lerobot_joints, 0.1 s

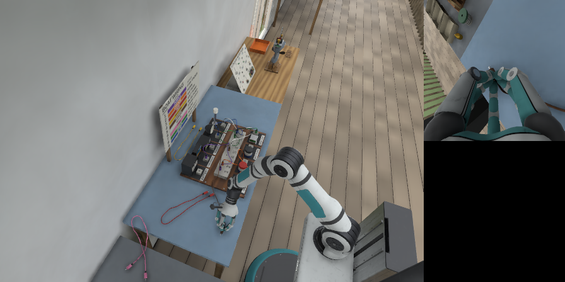R joints 17 50 107 51 51 45, 523 16 846, -2 63 -77, -27 -75 -61, 9, tips 0 -11 145, 10 -4 145, 9 9 146, -10 10 146, -10 -3 145. Torso joints 735. Base. Camera 417 582 2196, 22 -62 -76, -93 -38 4
{"j1.pos": 17.1, "j2.pos": 50.0, "j3.pos": 107.3, "j4.pos": 51.0, "j5.pos": 50.6, "j6.pos": 45.0, "grip.pos": 6, "thumb_x.pos": 0.0, "thumb_y.pos": -11.0, "thumb_z.pos": 145.4, "index_x.pos": 10.4, "index_y.pos": -3.7, "index_z.pos": 145.1, "middle_x.pos": 8.7, "middle_y.pos": 8.8, "middle_z.pos": 146.2, "ring_x.pos": -9.6, "ring_y.pos": 9.8, "ring_z.pos": 145.7, "little_x.pos": -10.0, "little_y.pos": -3.1, "little_z.pos": 145.0, "t1.pos": 734.7, "forward.pos": 0.0, "left.pos": 0.0, "turn_left.pos": 0.0}

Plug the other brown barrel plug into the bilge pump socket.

{"j1.pos": 13.6, "j2.pos": 49.1, "j3.pos": 102.0, "j4.pos": 34.7, "j5.pos": 52.2, "j6.pos": 65.8, "grip.pos": 0, "thumb_x.pos": 0.0, "thumb_y.pos": -8.9, "thumb_z.pos": 143.6, "index_x.pos": 5.6, "index_y.pos": -1.8, "index_z.pos": 142.6, "middle_x.pos": 2.9, "middle_y.pos": 4.0, "middle_z.pos": 142.6, "ring_x.pos": -3.6, "ring_y.pos": 5.8, "ring_z.pos": 142.4, "little_x.pos": -5.4, "little_y.pos": -1.4, "little_z.pos": 142.5, "t1.pos": 734.7, "forward.pos": 0.0, "left.pos": -0.1, "turn_left.pos": 0.0}
